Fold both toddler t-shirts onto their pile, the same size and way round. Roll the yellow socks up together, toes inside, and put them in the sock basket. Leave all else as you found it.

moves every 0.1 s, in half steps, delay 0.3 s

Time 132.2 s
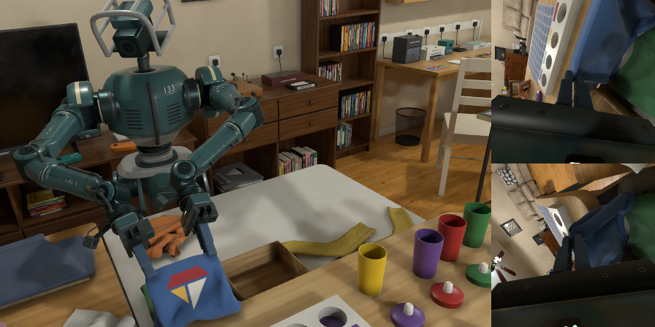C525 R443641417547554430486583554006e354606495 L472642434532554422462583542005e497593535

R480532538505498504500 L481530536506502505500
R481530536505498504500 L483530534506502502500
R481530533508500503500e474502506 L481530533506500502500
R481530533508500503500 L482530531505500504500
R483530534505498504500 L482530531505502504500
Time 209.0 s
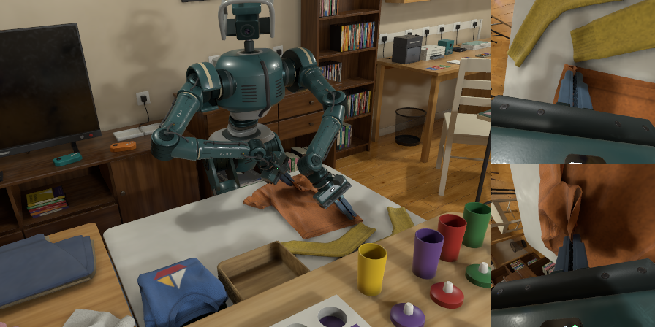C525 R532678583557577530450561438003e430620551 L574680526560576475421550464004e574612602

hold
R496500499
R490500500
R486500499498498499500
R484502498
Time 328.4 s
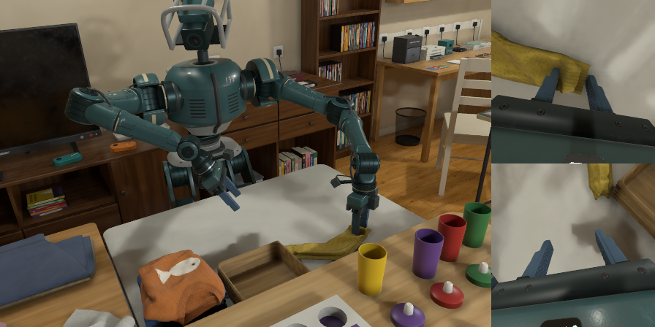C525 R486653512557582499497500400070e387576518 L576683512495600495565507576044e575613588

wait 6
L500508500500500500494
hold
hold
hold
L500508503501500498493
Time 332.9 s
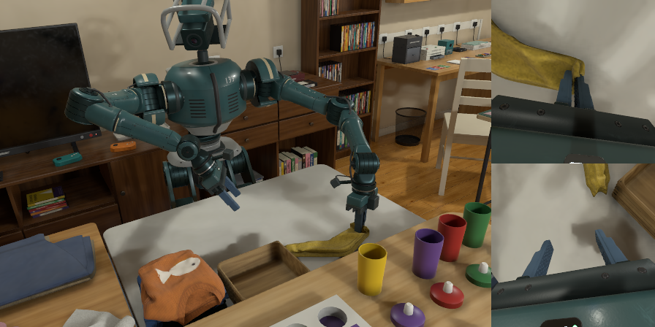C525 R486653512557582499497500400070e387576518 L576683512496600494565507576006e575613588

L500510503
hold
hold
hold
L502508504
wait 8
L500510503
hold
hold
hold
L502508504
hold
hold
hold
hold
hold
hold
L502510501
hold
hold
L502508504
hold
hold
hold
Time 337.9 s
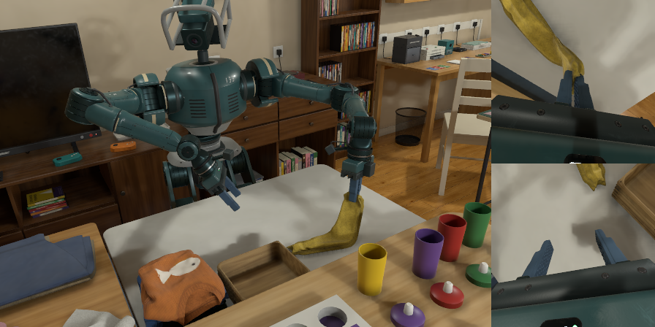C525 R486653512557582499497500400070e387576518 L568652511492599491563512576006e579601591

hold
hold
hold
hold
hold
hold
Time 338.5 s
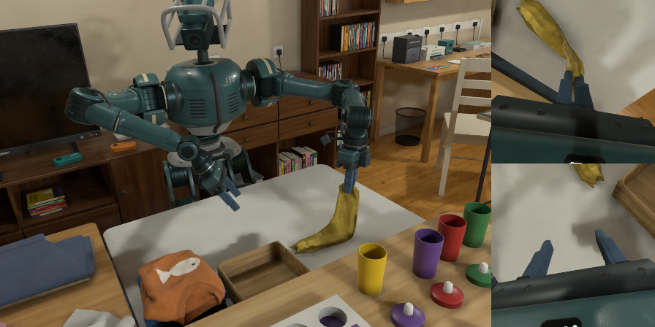C525 R486653512557582499497500400070e387576518 L566648510491599491563513576006e579599590

L492488497
L486472495
L480460493
L477456494
L476452495497500500500
L474448496
L471448499
L470446500
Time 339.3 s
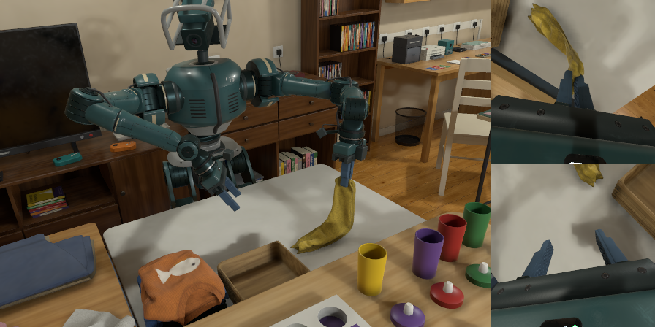C525 R486653512557582499497500400070e387576518 L562640509491599490563513576006e578595588

L470446503
L471446506
L467444511501500498500
L467446515
L469448519504500498500
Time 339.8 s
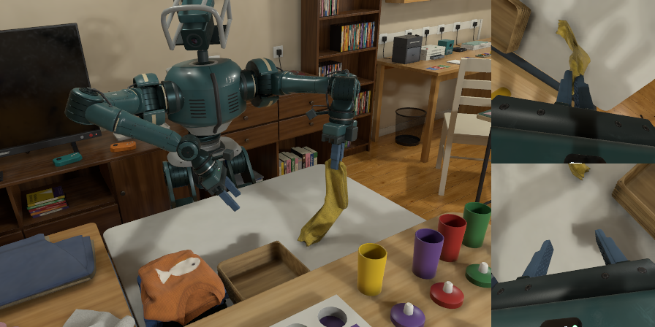C525 R486653512557582499497500400070e387576518 L554625509491599489563514576006e576589586

L469454522
L470460525503500500500
L474466526501500498500e502472511
L477472528502500497500e503462517
L479476529e503462517
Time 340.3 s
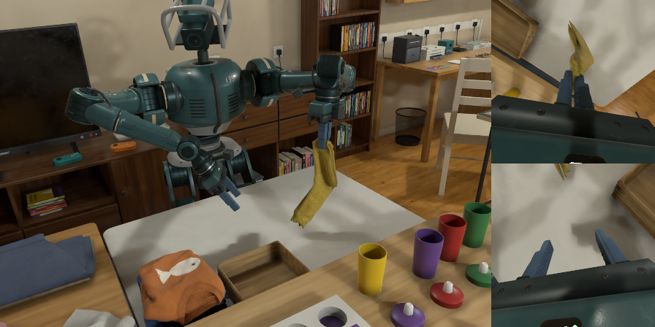C525 R486653512557582499497500400070e387576518 L545612514493599491564511576006e574582585

L480480528503500500500e503468517
L482482529e502476514
L483486527503500500500
L485490524
L488492521
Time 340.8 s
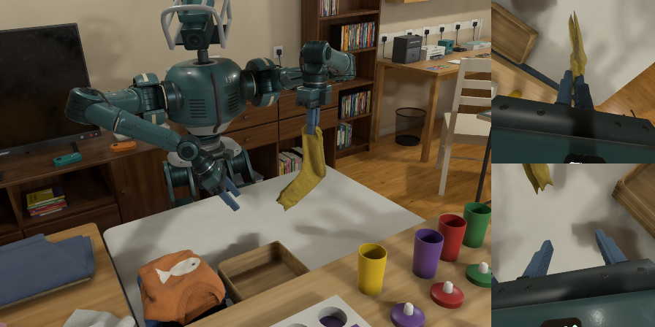C525 R486653512557582499497500400070e387576518 L540605522495600493564509577006e575573590

L490494517501500498500
L495498511
L498500503
hold
hold
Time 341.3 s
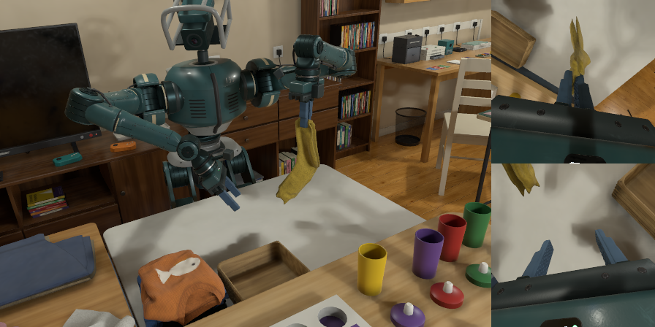C525 R486653512557582499497500400070e387576518 L536602528496600494564507577006e576572591

hold
hold
hold
hold
hold
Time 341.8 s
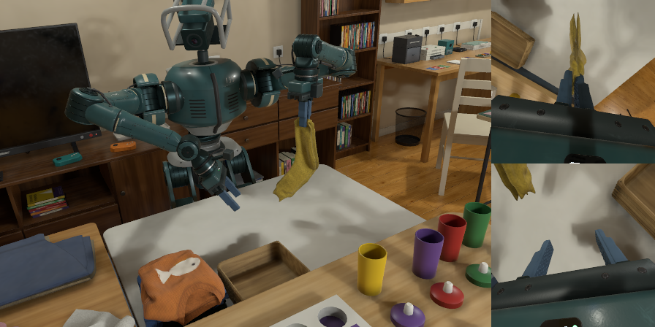C525 R486653512557582499497500400070e387576518 L536602528496600494564507577006e576572591

hold
hold
hold
hold
hold
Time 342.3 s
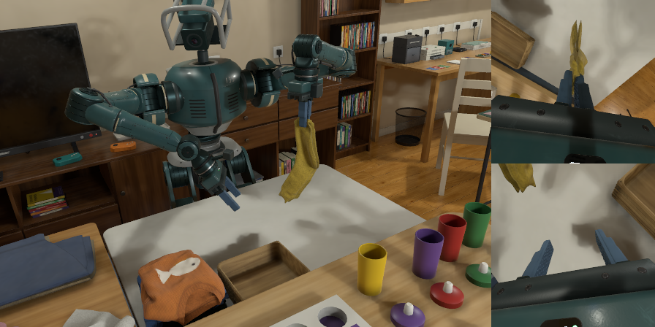C525 R486653512557582499497500400070e387576518 L536602528496600494564507577006e576572591

hold
hold
hold
hold
hold
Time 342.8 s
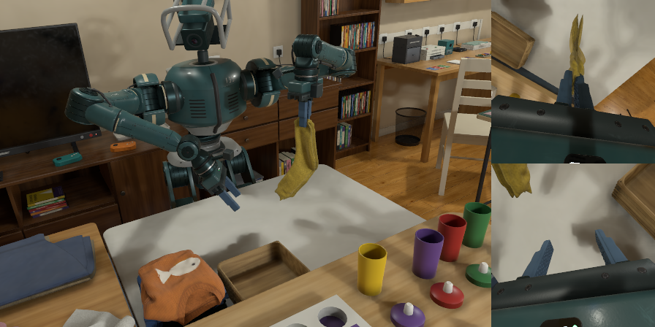C525 R486653512557582499497500400070e387576518 L536602528496600494564507577006e576572591

hold
hold
hold
hold
hold
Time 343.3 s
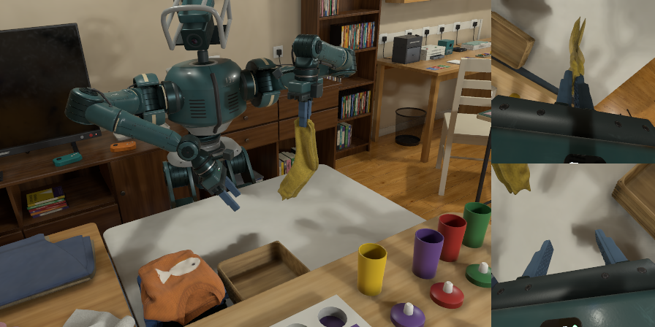C525 R486653512557582499497500400070e387576518 L536602528496600494564507577006e576572591

hold
hold
hold
hold
hold
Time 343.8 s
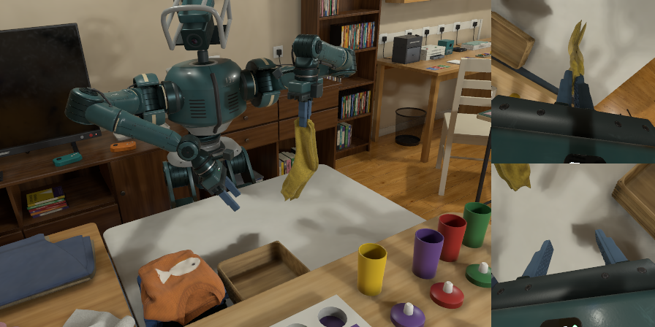C525 R486653512557582499497500400070e387576518 L536602528496600494564507577006e576572591

hold
hold
hold
hold
hold
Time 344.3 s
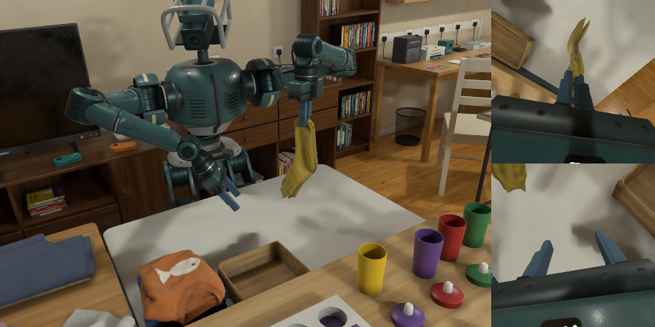C525 R486653512557582499497500400070e387576518 L536602528496600494564507577006e576572591

hold
hold
hold
hold
hold
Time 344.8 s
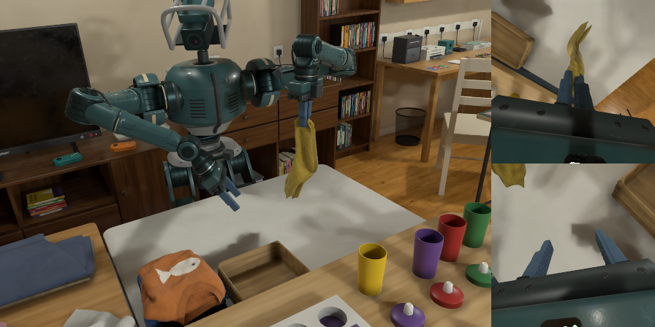C525 R486653512557582499497500400070e387576518 L536602528496600494564507577006e576572591

hold
hold
hold
hold
hold
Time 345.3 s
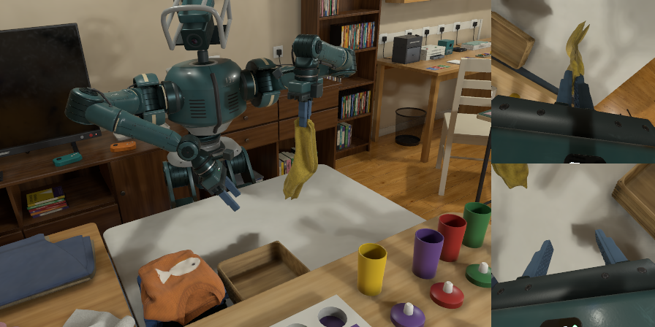C525 R486653512557582499497500400070e387576518 L536602528496600494564507577006e576572591

hold
hold
hold
hold
hold
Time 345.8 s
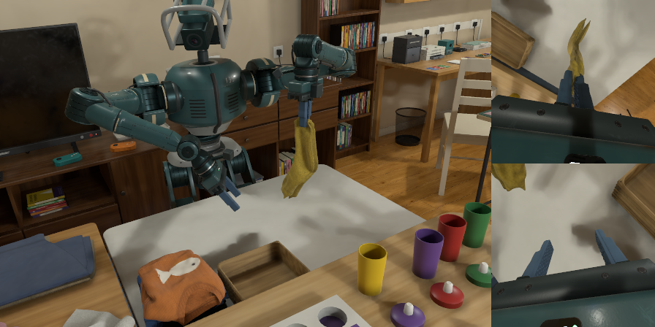C525 R486653512557582499497500400070e387576518 L536602528496600494564507577006e576572591

hold
hold
hold
hold
hold
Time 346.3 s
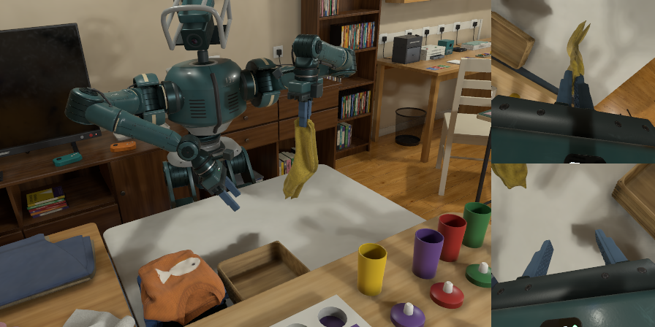C525 R486653512557582499497500400070e387576518 L536602528496600494564507577006e576572591

hold
hold
hold
hold
hold
hold
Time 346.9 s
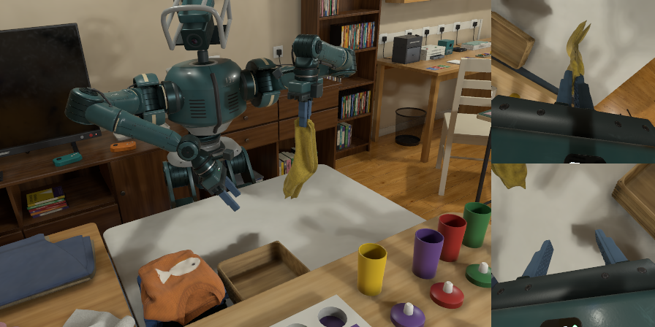C525 R486653512557582499497500400070e387576518 L536602528496600494564507577006e576572591

hold
hold
hold
hold
hold
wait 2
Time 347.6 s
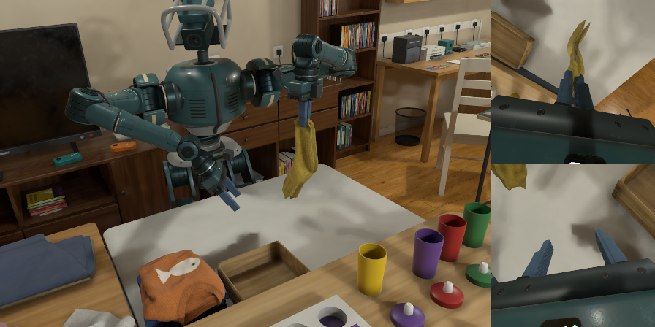C525 R486653512557582499497500400070e387576518 L536602528496600494564507577006e576572591

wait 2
R500500503493494500500 L499500502500496500500
R500500503488486499500 L499500504502492501500
R499498504488482499500 L498498506502490501500
R499498504487482498500 L498498506502490501500
R501498506487482498500 L498500506502490501500
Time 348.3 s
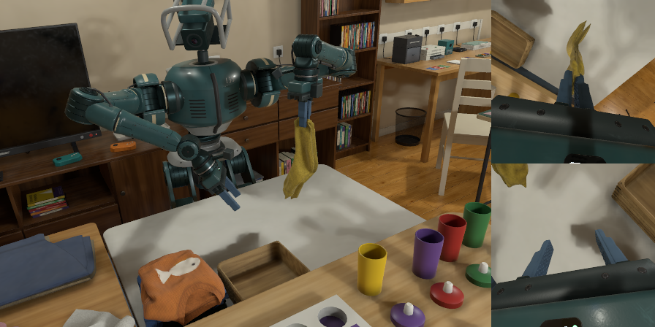C525 R486653513557582498502496400070e387576518 L536603528496600495561507579006e576572591

R501498506486482499500 L501500506499490502500
R501498506484480498500 L501500506499488502500
R501498506484478498500 L500498507502488501500
R501498506484478498500 L497498508502488501500
R501498506482478497500 L498500506502486501500
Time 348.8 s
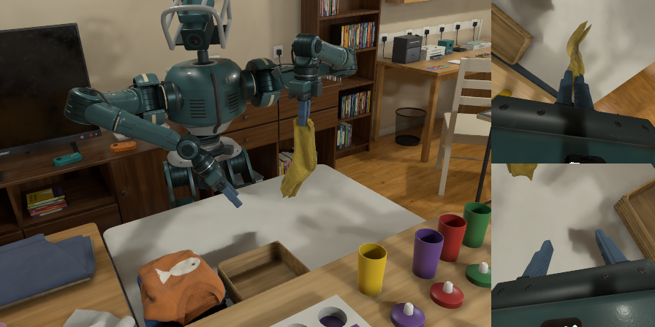C525 R487653514559581497521481404070e387576518 L536602530495600495552507585006e577572593

R503498507482476497500 L500500507502486501500
R503498507481476499500 L499498509502486501500
R503498507481476499500 L499498509502486501500
R503498507481474499500e491512499 L499500509502486501500
R501498508482474497500 L500500507502484501500
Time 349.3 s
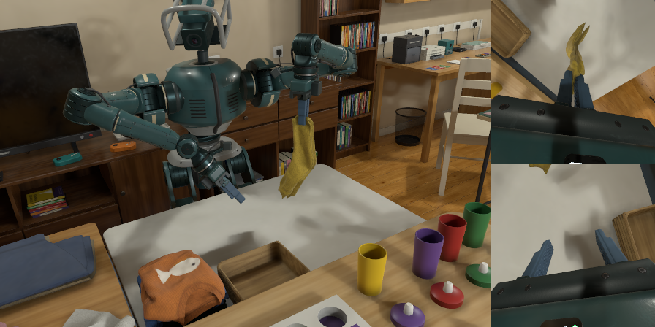C525 R487652516561579497541465416070e386576518 L535602532495600495541506591006e577572594

R503498510480474498500 L498498506500484503500
R504496508480474498500 L499498509500484503500
R504496508480472498500 L499500509502484501500
R503498507478472496500 L498500506502484501500
R503498507478472496500 L498500506502484501500
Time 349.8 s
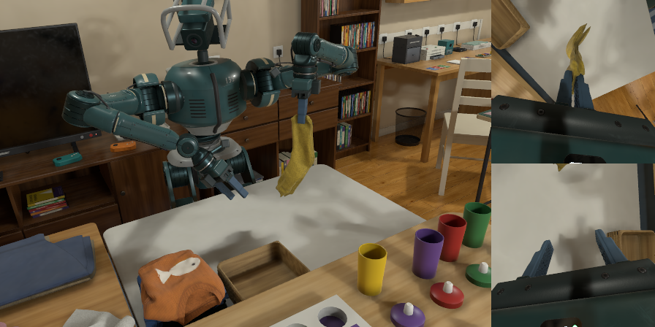C525 R488651518563578497559450436070e385578518 L535602534494600496527506596006e578572595

R503498510477474498500 L499498509500484503500
R505496511477474498500 L499500509500486503500
R506496509475474497500 L499500509500486503500
R506496509475474497500 L499500509500484503500
R506498512475474497500e507490500 L499498509500484503500
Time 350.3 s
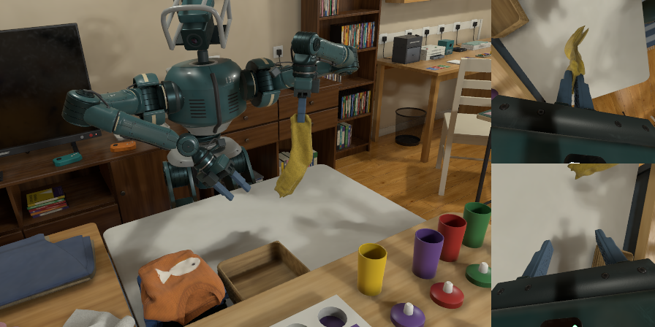C525 R489650520566575497570438465070e385577518 L535602536493600496513505599006e579572597

R507496510475474497500e507490500 L499498509500486503500
R507494510475472497500e507494500 L499500509500486503500
R506496509475472497500e507494500 L499500509500484503500
R507496510475474497500 L500500507500484503500
R507496510475474497500 L500500507500484503500
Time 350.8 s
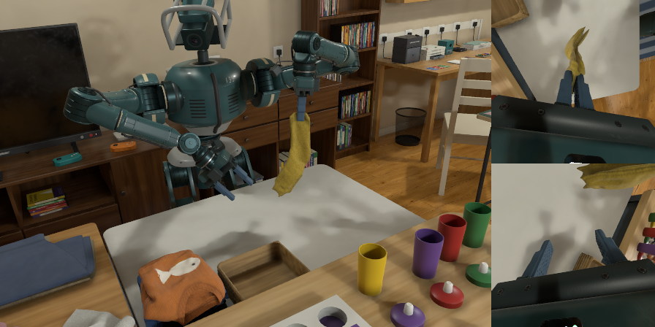C525 R491649523569573496573431499070e386575518 L534601539491599495499505600006e580572599

R507496510475474497500 L498500506502484501500
R507496510475474497500 L498500506502484501500
R507498510475472497500 L498500506500486503500e503496510
R507498510475474497500 L498500506500486503500
R509498509475476497500 L498498506500486503500
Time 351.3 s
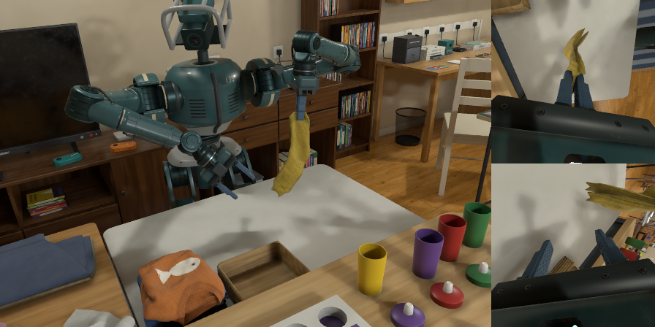C525 R492648525571570496568433530070e388574518 L534601540490599494485504599006e581571601

R509498509475476497500 L499500504500486503500
R507498510474476496500 L500500503500486503500
R507498510474478496500 L499500504499488502500
R507498507475480497500e498516496 L498500503499488502500
R509496509475478497500e498520496 L498500503499488502500
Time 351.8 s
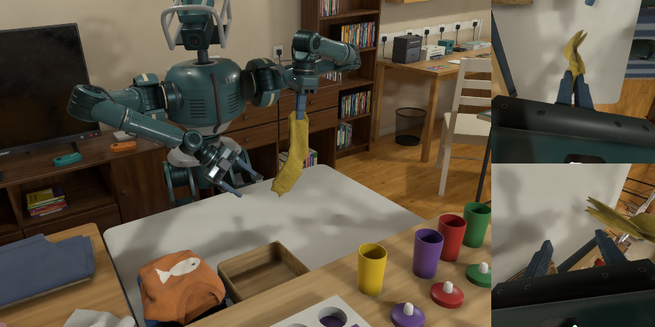C525 R495648529574567497554443563070e390575517 L534601542488599493471503596006e582571603

R509498509475478497500e498522496 L500500503499488502500
R509498509475480497500e496522495 L500500503499488502500
R509498509475480497500e498522496 L500500503499488502500
R507498507475480497500e500514497 L498500503499488502500
R507498507477482498500e504512498 L498500503502490501500
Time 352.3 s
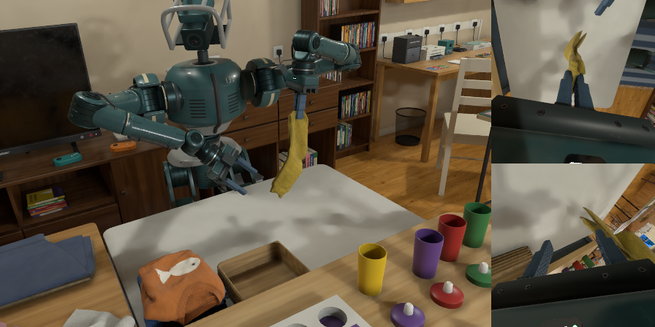C525 R497647531576564496540458582070e389580516 L533601543488599491462504592006e583571605

R507498507480482498500e500514497 L499498502502490501500
R507500507480482498500e504514498 L499500502499490502500
R508498506480484498500e502510497 L499500502499490502500
R507498507480484498500e500512497 L500500503499490502500
R505500506480484498500e501512498 L502500501499490502500
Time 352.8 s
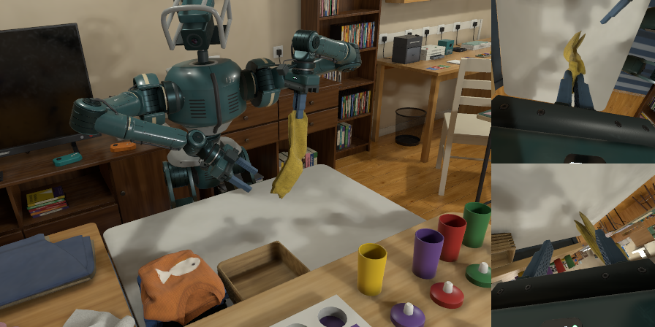C525 R499647533579562496522478595070e389583516 L533601543487599489452503588006e583571606

R505500506482484497500e503514500 L500500500499492502500
R507498507484486498500e501516498 L500500500500492500500
R506498505484486498500 L499500502500492500500
R506500505487488498500 L499500502500492500500
R503500502491494499500e498510499
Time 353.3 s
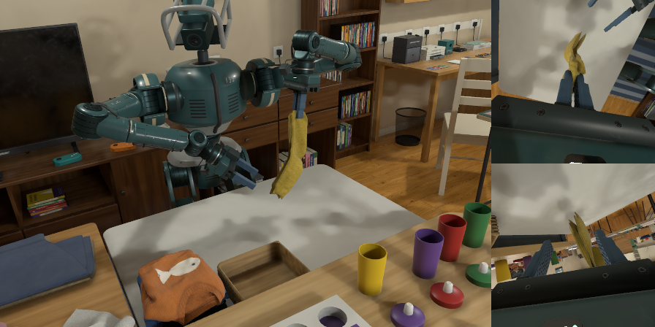C525 R501647534580560497509493599070e390587515 L533601543487598488445503583006e583571607

hold
hold
hold
hold
hold
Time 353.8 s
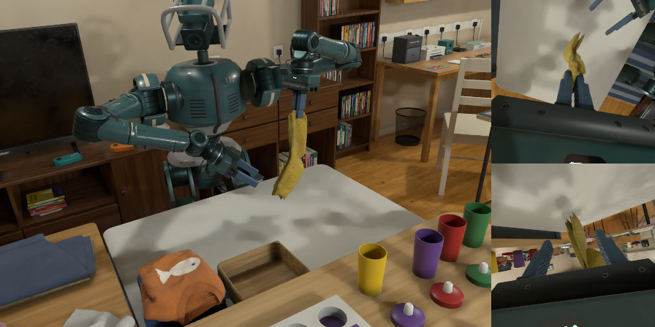C525 R501647535581559497503500600070e390588515 L533601544488598487442503582006e583571607

hold
hold
hold
hold
hold
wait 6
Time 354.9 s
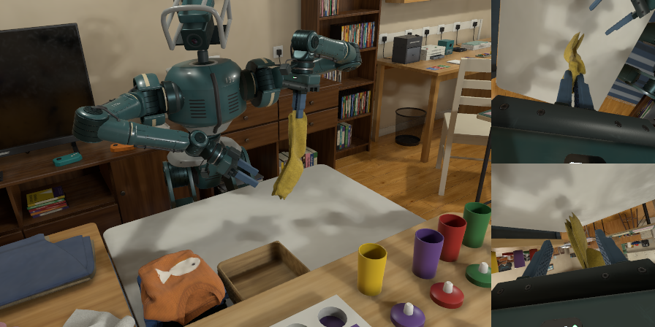C525 R501647535581559497503500600070e390588515 L533601544488598487442503582006e583571607

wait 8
R508502499
R517506497
R527510497
R534516497
R540522497
R545526496500500500490
R547530497
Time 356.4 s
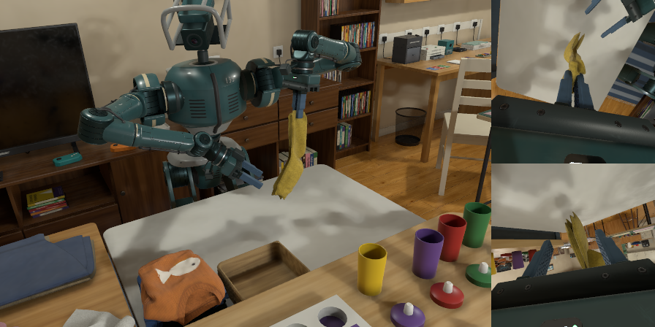C525 R508649534581559497503500600070e396590514 L533601544488598487442503582006e583571607

R546530498500500500483
R540526499
R533522499500500500492
R523518499
R516512499
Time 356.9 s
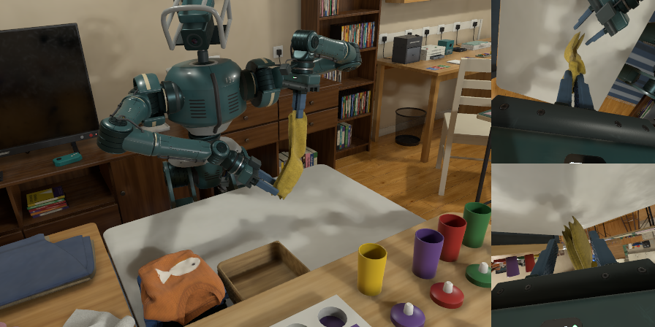C525 R520657534581559497503500600048e408597512 L533601544488598487442503582006e583571607

R508506499
hold
R500500500
hold
R500500500498500499488
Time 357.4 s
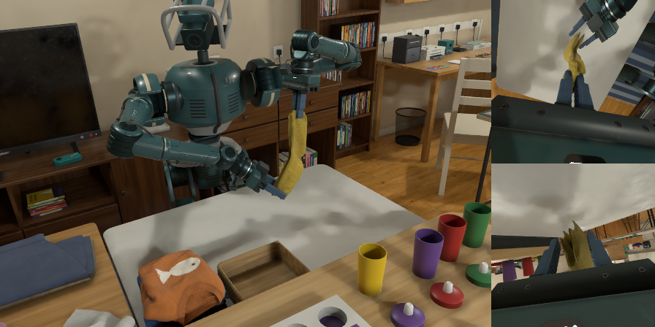C525 R523659533581559497503500600044e412600513 L533601544488598487442503582006e583571607

hold
hold
hold
R500500500502500501488
hold
hold
